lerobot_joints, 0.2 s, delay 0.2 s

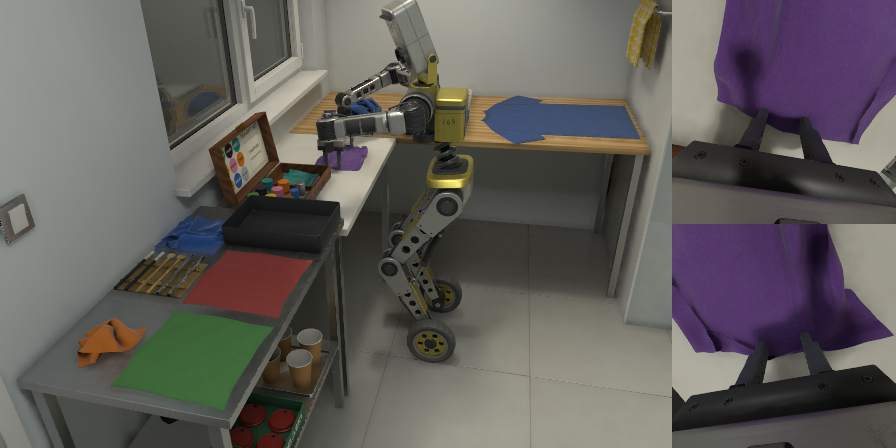R joints 85 58 -102 105 85 -74 -42, 424 -263 14, 0 4 -100, 100 0 0, 46. L joints 83 9 -98 86 83 -81 -11, 420 -26 13, 0 0 -100, -100 -1 0, 44. Torso joints 359. Base. Camera -233 2149 959, 25 -84 -48, -96 -26 -5
{"right_j1.pos": 85.4, "right_j2.pos": 58.0, "right_j3.pos": -101.6, "right_j4.pos": 105.0, "right_j5.pos": 84.9, "right_j6.pos": -74.2, "right_j7.pos": -42.0, "right_grip.pos": 42, "left_j1.pos": 82.6, "left_j2.pos": 8.6, "left_j3.pos": -98.0, "left_j4.pos": 86.3, "left_j5.pos": 83.0, "left_j6.pos": -80.7, "left_j7.pos": -10.8, "left_grip.pos": 40, "t1.pos": 359.2, "forward.pos": 0.0, "left.pos": 0.0, "turn_left.pos": 0.0}

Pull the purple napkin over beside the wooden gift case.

{"right_j1.pos": 85.3, "right_j2.pos": 58.7, "right_j3.pos": -101.5, "right_j4.pos": 104.5, "right_j5.pos": 84.9, "right_j6.pos": -74.1, "right_j7.pos": -43.2, "right_grip.pos": 42, "left_j1.pos": 82.4, "left_j2.pos": 8.6, "left_j3.pos": -98.2, "left_j4.pos": 86.2, "left_j5.pos": 82.8, "left_j6.pos": -80.6, "left_j7.pos": -10.9, "left_grip.pos": 40, "t1.pos": 359.2, "forward.pos": 0.1, "left.pos": 0.0, "turn_left.pos": 0.0}
